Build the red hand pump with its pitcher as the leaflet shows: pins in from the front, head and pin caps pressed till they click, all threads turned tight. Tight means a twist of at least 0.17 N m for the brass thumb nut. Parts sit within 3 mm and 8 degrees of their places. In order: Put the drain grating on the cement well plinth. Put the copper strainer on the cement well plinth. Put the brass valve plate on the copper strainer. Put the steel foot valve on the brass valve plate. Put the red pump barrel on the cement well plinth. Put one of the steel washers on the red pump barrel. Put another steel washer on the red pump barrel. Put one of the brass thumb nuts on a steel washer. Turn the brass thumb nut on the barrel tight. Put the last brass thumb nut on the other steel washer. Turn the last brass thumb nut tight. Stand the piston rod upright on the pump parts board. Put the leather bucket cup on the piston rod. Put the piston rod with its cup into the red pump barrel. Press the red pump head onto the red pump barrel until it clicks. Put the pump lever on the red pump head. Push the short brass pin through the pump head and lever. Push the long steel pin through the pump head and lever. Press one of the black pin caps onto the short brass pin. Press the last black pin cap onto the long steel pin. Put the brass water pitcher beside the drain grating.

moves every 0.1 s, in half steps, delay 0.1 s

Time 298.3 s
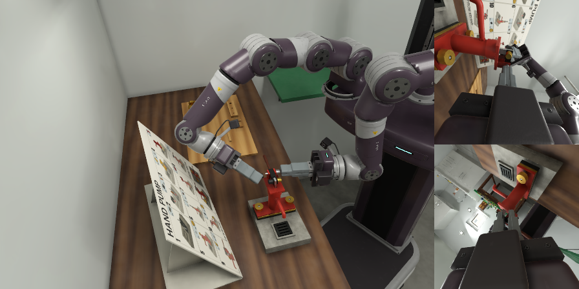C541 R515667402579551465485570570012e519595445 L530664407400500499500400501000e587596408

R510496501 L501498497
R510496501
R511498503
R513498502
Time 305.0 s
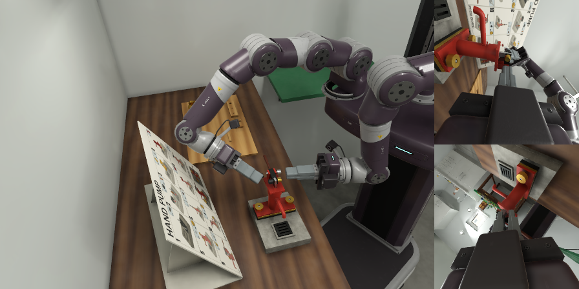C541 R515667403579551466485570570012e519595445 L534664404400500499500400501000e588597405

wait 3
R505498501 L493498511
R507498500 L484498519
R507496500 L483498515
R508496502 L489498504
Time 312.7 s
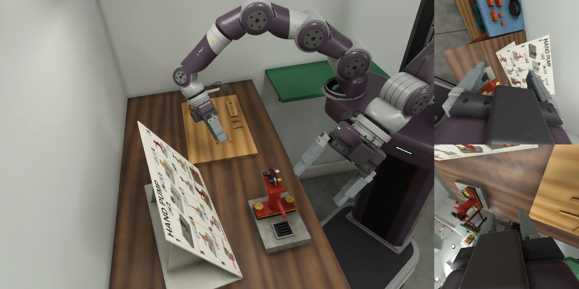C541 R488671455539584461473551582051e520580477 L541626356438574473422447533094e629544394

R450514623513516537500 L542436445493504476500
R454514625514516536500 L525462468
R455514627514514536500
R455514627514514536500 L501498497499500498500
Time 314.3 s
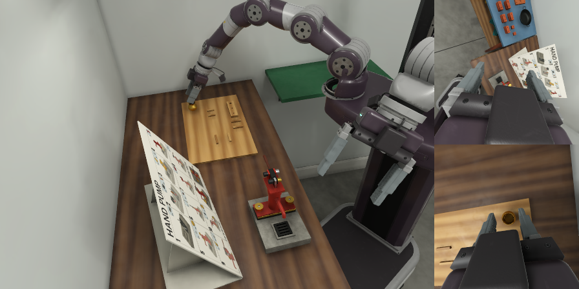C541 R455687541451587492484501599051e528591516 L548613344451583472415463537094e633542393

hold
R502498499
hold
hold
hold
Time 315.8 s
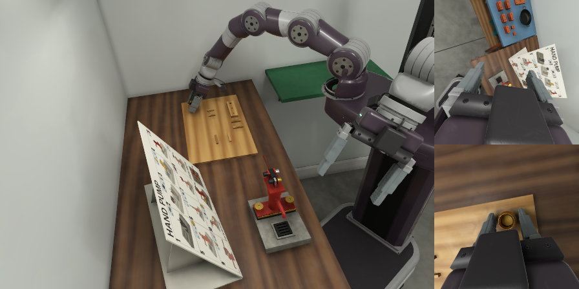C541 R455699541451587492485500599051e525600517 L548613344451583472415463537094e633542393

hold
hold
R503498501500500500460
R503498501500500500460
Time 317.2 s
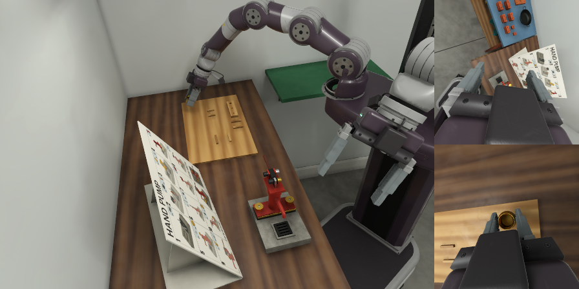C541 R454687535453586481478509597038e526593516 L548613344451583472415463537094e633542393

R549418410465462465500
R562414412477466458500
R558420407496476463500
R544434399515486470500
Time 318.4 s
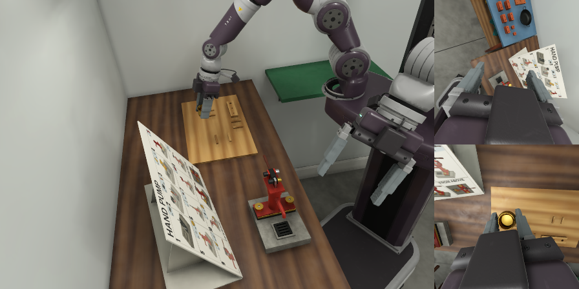C541 R473663478474596487463502593038e540558479 L548613344452583472415463537094e633542393

R539504425506504529500
R535502437502504522500e552514466 Le500498500
R531500442496502521500e558524477 Le500496500
R531500442496500521500e550522479 Le499496498
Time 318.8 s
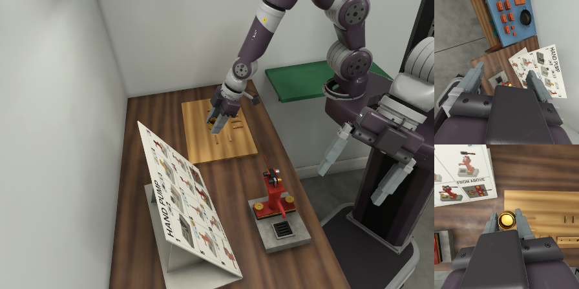C541 R483665459450587496469487594038e550557469 L548612344451583472415463537094e633542393

R537496426494500525500e546516472 Le497496499
R548492401488498531500e544512460
R552482385483498534500
R550470377483496534500
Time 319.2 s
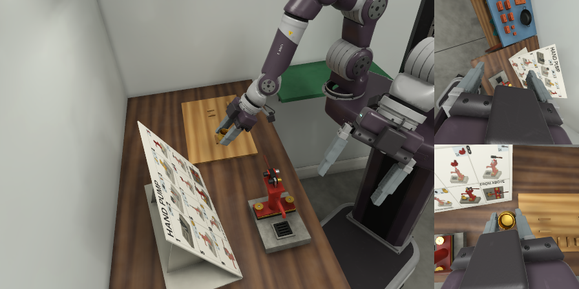C541 R490665443434575493472485595038e560561462 L548613344452583472415463537094e633542393

R546462379486498532500
R544456383490502527500
R551462386493506516500
R563472390493508504500
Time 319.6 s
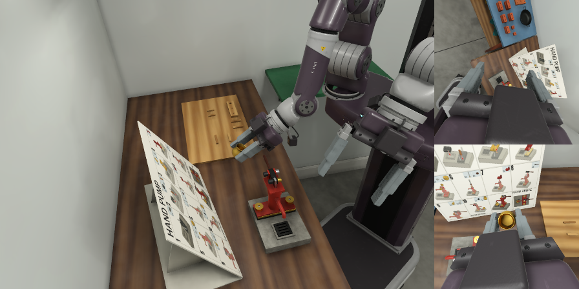C541 R500657418419557487476488596038e568563450 L548613344451583472415463537094e633542393

R577490395492510491500
R588508401492512479500
R594532411493512469500
R594554420492512463500
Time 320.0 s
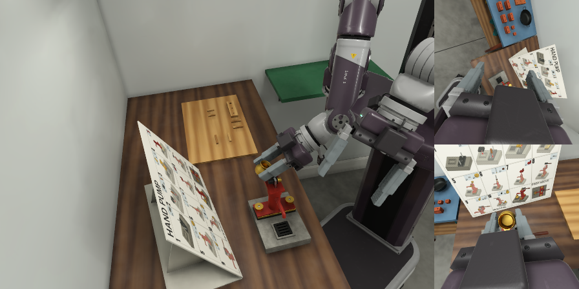C541 R516655396420560491484493598038e576563437 L548613344451583472415463537094e633542393

R587580434494516459500
R573602451496520458500
R549608469496520463500
R522600487497518472500
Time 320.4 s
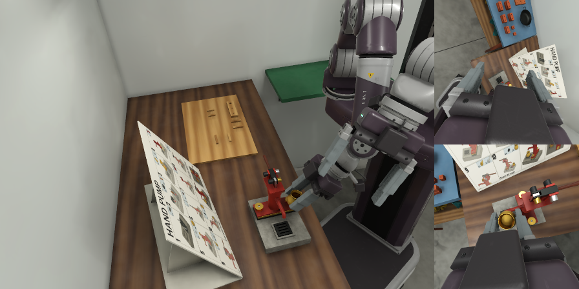C541 R534671382438579498496499600038e579570424 L548613344451583472415463537094e633542393

R499578498499512482500
R482554501498504492500
R479530501
R489512502
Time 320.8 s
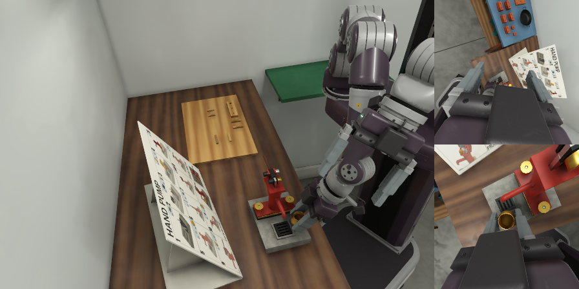C541 R536688381450586504506499600038e575581416 L548613344451583472415463537094e633542393

hold
hold
hold
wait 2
R497498502
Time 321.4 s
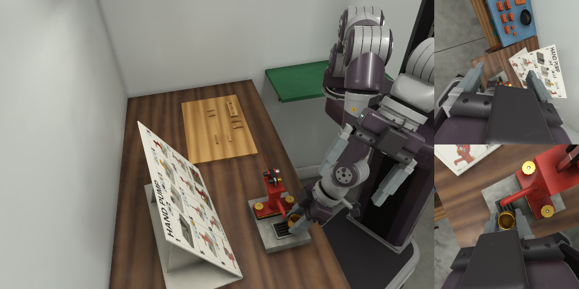C541 R534690381450586503505500600038e574582416 L548613344451583472415463537094e633542393

hold
hold
hold
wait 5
R488500503
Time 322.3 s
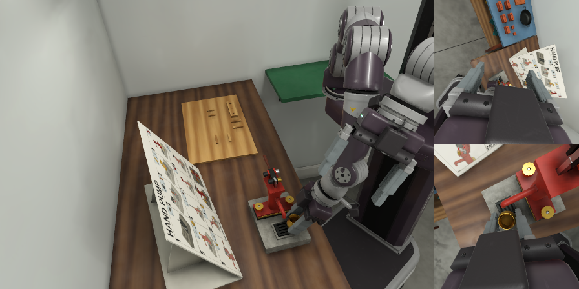C541 R534690381450587503505500600038e573582416 L548613344451583472415463537094e633542393

R474502504
R469504502
R472504503
R482504501
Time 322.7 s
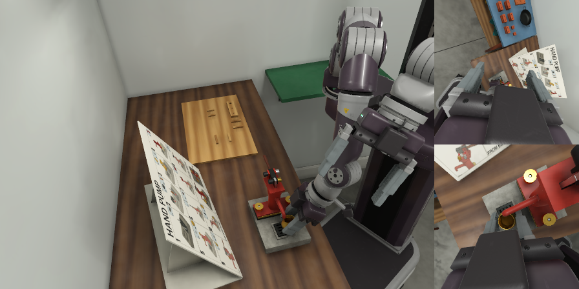C541 R529691381450587503505500600038e570583416 L548613344451583472415463537094e633542393

R492504502
hold
R501500502
hold
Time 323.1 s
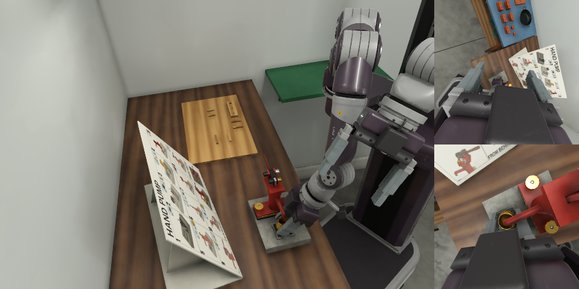C541 R527692381450587503505500600038e569584416 L548613344451583472415463537094e633542393

hold
hold
hold
R502498503
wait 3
R501500502500500500510
R501500502500500500508
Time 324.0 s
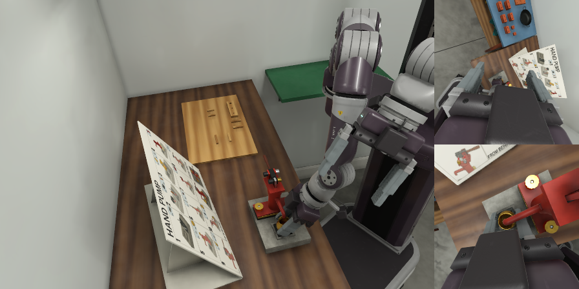C541 R527692381450587503505500600038e569584416 L548613344451583472415463537094e633542393

R501498502
hold
R508494502
R524490502
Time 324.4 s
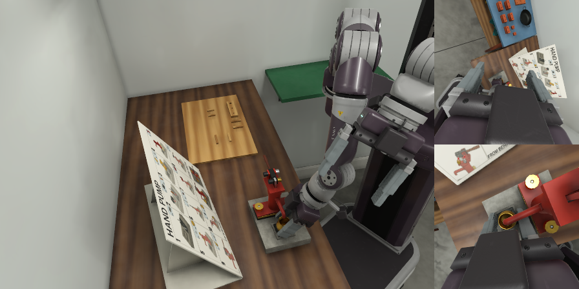C541 R527692381450587503505500600046e569584416 L548613344451583472415463537094e633542393

R539484500
R550478498
R562478498502494499540
R577482496504482500540
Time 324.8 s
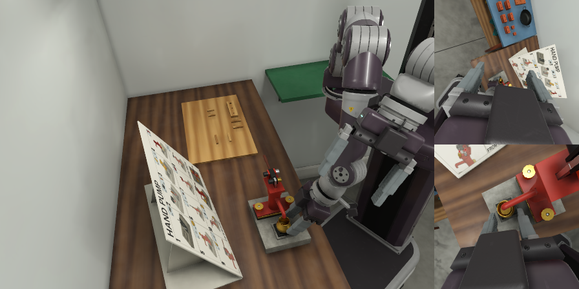C541 R533690381450586503505500600046e574581416 L548613344451583472415463537094e633542393

R595484495506468499539
R614482495506458499500
R616482496506456499500
R606486497506460499500
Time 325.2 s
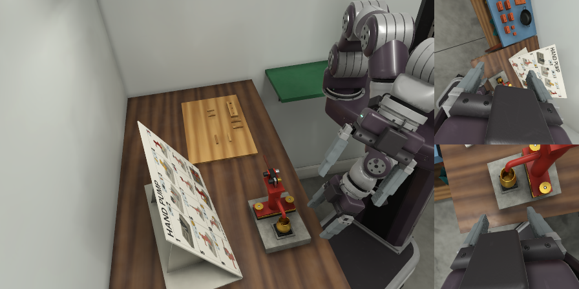C541 R554685379450586495484497599086e586576419 L548613344451583472415463537094e633542393

R573490498503472498500
R535496500
R507500500501496497500
hold
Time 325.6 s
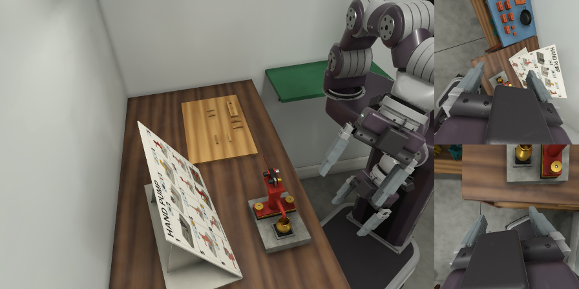C541 R570683379452587487464494593094e595573422 L549613344451583472415463537094e633542393

hold
hold
hold
R501498502
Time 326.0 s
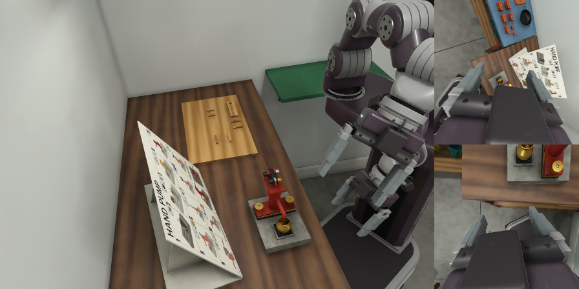C541 R569683379453587487464494593094e594573422 L548613344451583472415463537094e633542393

hold
hold
hold
hold
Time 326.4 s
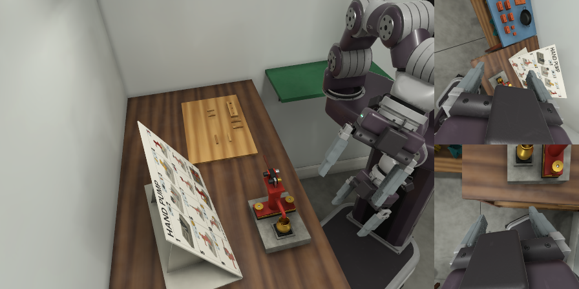C541 R570683379453587487464494593094e594573422 L548613344451583472415463537094e633542393

hold
hold
hold
hold
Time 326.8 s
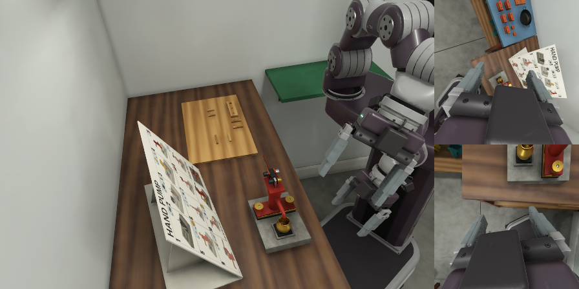C541 R570683379453587487464494593094e594573422 L548613344451583472415463537094e633542393

done
